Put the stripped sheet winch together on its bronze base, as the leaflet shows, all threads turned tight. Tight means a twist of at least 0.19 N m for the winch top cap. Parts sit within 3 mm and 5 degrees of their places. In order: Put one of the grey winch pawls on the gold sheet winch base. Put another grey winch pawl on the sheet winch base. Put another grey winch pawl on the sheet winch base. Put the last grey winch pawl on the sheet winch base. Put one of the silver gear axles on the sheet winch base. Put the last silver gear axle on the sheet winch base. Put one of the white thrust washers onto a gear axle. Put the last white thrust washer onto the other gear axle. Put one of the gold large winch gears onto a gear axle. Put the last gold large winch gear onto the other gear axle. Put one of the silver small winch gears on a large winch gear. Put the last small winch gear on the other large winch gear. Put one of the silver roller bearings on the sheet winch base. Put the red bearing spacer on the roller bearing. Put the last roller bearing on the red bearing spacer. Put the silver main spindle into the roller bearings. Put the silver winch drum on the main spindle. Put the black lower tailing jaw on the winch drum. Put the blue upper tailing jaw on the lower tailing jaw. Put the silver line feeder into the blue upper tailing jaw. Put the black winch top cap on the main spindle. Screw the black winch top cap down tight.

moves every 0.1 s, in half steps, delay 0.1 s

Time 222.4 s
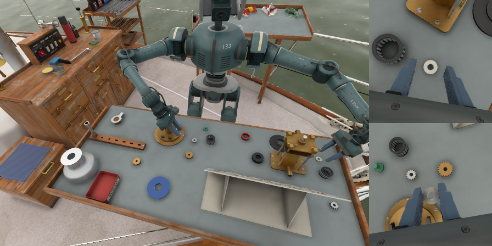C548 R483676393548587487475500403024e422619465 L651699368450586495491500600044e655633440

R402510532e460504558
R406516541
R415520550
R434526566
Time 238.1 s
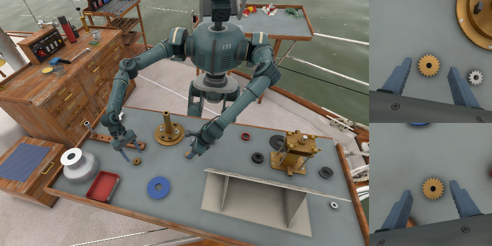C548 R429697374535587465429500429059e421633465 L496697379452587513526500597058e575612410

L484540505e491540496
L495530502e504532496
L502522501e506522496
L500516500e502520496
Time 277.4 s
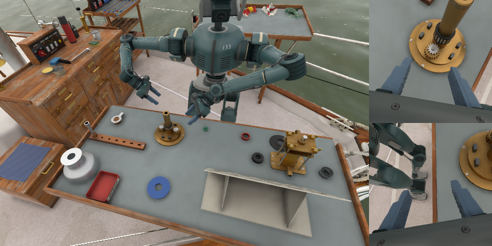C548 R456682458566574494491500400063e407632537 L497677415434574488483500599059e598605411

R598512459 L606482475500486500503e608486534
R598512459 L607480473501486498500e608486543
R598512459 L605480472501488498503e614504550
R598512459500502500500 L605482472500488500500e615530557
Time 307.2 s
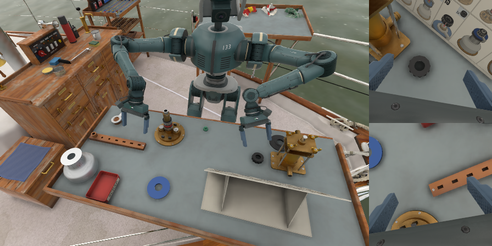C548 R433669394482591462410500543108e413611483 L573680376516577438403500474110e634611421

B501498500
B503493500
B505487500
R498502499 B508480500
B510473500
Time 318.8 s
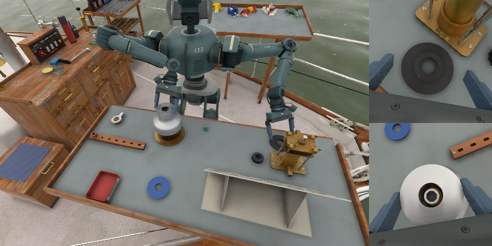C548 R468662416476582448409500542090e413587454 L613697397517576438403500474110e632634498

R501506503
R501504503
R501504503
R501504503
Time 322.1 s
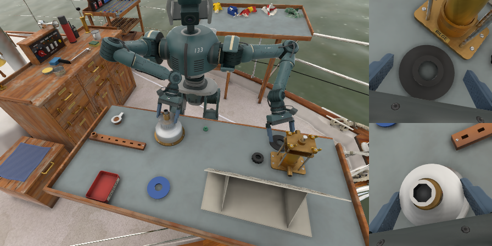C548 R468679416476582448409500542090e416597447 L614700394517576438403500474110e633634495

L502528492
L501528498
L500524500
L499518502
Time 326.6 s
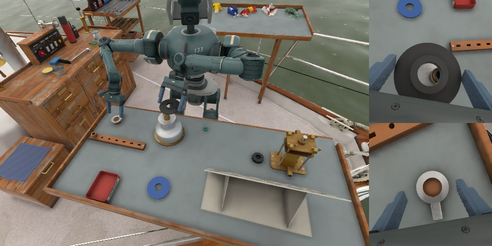C548 R388695444482591462409500542077e373633535 L471654414465577446416500554103e557602408

L474532507499508502500
L492518503
hold
hold
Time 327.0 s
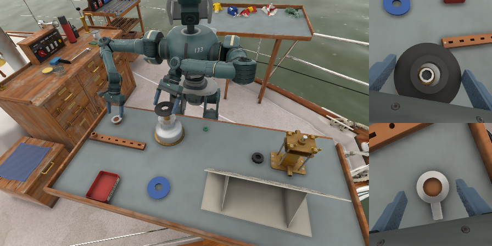C548 R388695444482591462409500542077e373633535 L467659416462576447419500558103e551605407

hold
L501502498
L501506498
L501510498
L500512500
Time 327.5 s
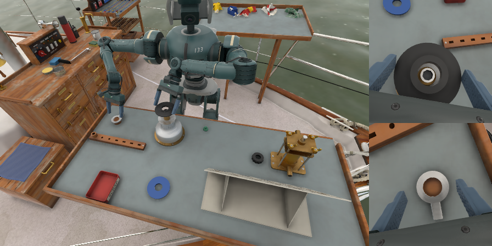C548 R388695444482591461409500542077e373633535 L467660415462576447418500558103e551606407

L500512500
L500512500
L500512500
L500512500
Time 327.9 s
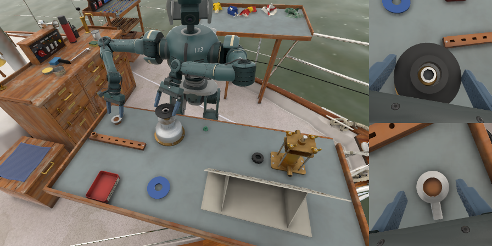C548 R388695444482591461409500542077e373633535 L467662415462576447418500558103e551607406

L500512500
L500510500
L500510500
L500512500
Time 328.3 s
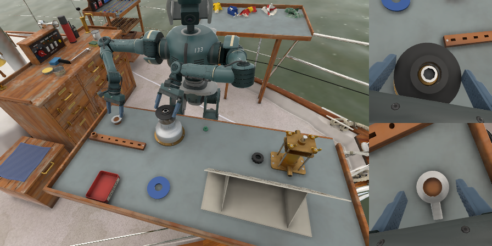C548 R388695444482591461409500542077e373633535 L467665415462576447418500558103e550609406

L500512500
L500512500
L502512501
L502512501
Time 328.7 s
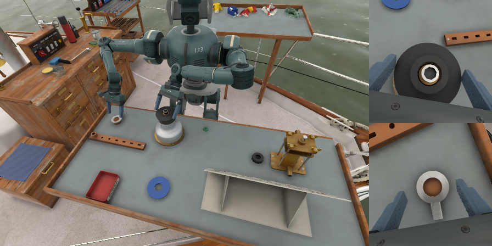C548 R388695444482591461409500542077e373633535 L467667415463576447418500558103e550610406

hold
hold
hold
L500508500
L500518500
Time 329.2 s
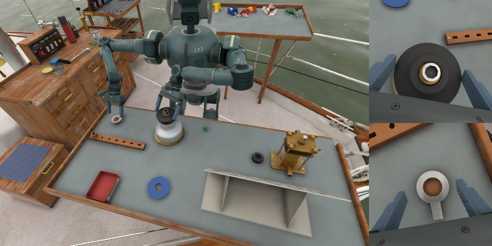C548 R388695444482591461409500542077e373633535 L467668415463576447418500558103e550611405

L500524500
L500522500e493506501
L500516500
L500510500500500500510
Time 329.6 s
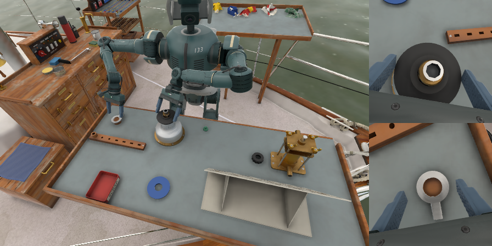C548 R388695444482591462409500542077e373634535 L467673415463576447418500558103e549613405

L500506500
hold
hold
L500496500
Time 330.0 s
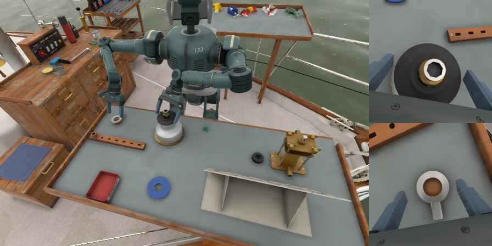C548 R388695444482591461409500542077e373634535 L467674415463576447418500558110e549614405

L498476495
L497456483
L497454456
L495466428
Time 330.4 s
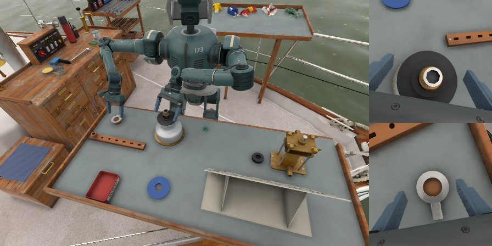C548 R388695444482591461409500542077e373634535 L466668413463576447418500558110e550611405

L495480406
L494494399e530504499
L494512399
L493526401
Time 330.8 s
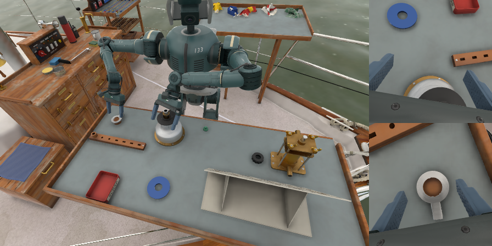C548 R388695444482591461409500542077e373634535 L465665393463577448418500558110e557611405

L495540406
L493550410
L493556414500500500500e489534495
L493560416e482534496
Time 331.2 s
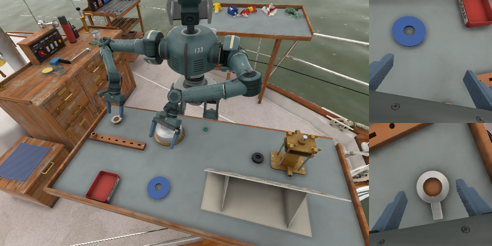C548 R388695444482591461409500542077e373634535 L464674374463577448418500558110e558618404

L492562418
L492564418
L491564420
L493562420
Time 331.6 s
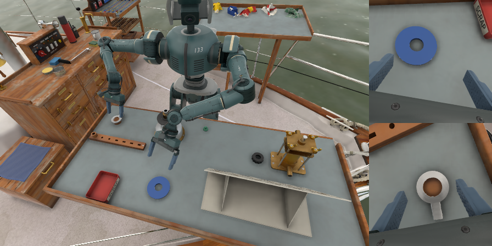C548 R388695444482591461409500542077e373633535 L462686356463577448418500558110e554626403

L493558429
L492548440
L493528465
L496510489
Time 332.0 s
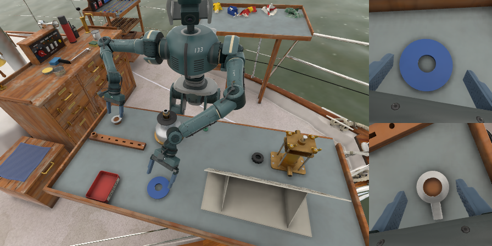C548 R388695444482591462409500542077e373633535 L461697341463577448418500558110e546635404

hold
hold
hold
hold
L494510490
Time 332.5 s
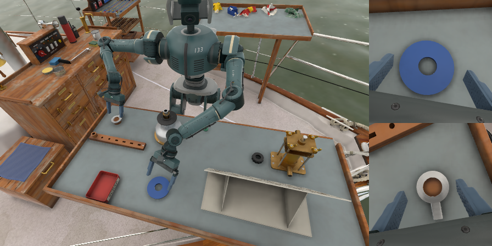C548 R388695444482591461409500542077e373633535 L461698341463576447418500558110e545636404

L489520481
L487528482
L491526487
L495524493
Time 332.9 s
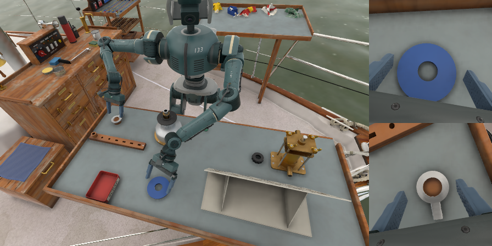C548 R388695444482591462409500542077e373633535 L459701338463577447418500558110e541639405

L499520497
L500518500
L500514500
L500508500
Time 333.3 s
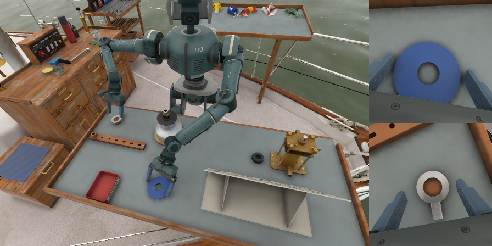C548 R388695444482591461409500542077e373633535 L458706337463576447418500558110e538642406

hold
hold
L500500500501500498485
hold
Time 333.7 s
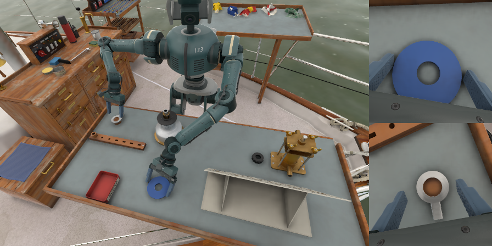C548 R388695444482591461409500542077e373633535 L458707337463576447418499558110e538643407

hold
hold
L501498498
L502482501
L501460507
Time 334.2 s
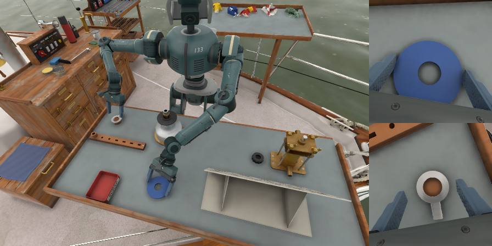C548 R388695444482591461409500542077e373633535 L458707337463577448418500558103e538643407

L502440523
L505434540e540448486
Re498496499 L506430556e544440488
L508432569500500500500
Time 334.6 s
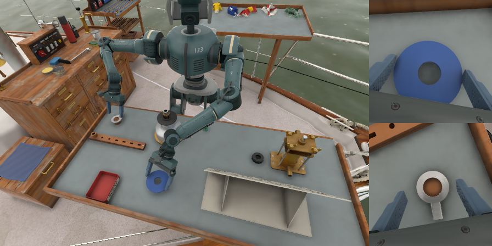C548 R388695444483591461409500542077e373634535 L459696342463577447418500558103e543635404

L507432577
L507436580
L507436581
L508438582
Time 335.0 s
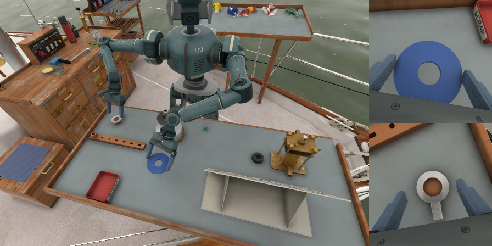C548 R388695444483591461409500542077e373633535 L460682357463576447418500558103e552624403

L508440582e520454505
L507440581e514452507
L506442583
L507442586
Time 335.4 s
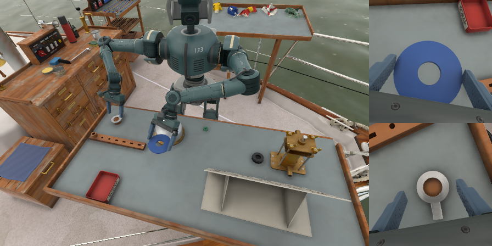C548 R388695444482591461409500542077e373633535 L462669374463576447418500558103e557615404

L508444587
L510450588
L509460594e492460512
L508470596e483464512
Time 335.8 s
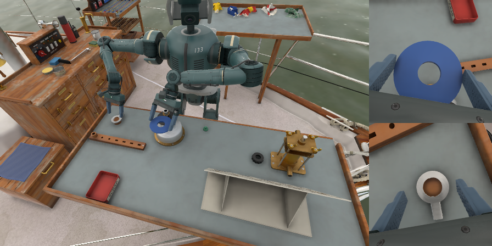C548 R388695444482591461409500542077e373633535 L464658392463576447418500558103e558607406

L508488591e478474509
L508506582e475486505
L506524559
L503532535
